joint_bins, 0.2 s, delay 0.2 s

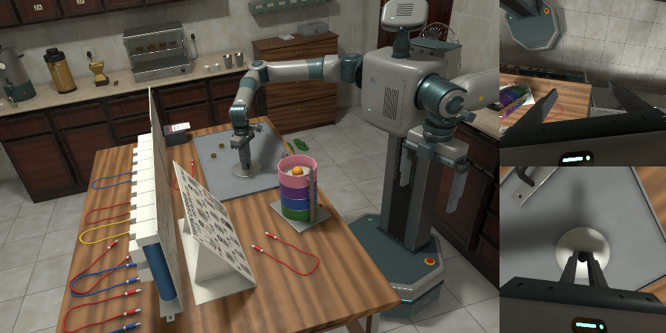R joints 88 50 -98 98 -92 81 -71, 616 -316 30, -1 0 -100, 87 50 0, 22. L joints -19 123 22 100 121 -85 21, 506 501 305, 0 0 -100, 0 100 0, 128. Torso joints 687. Base. Camera 1219 963 915, -37 -76 -53, -86 49 -11

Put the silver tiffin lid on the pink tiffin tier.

137 125 134 144 136 138 146 0 128 128 128 128 128 128 128 255 128 128 128 128
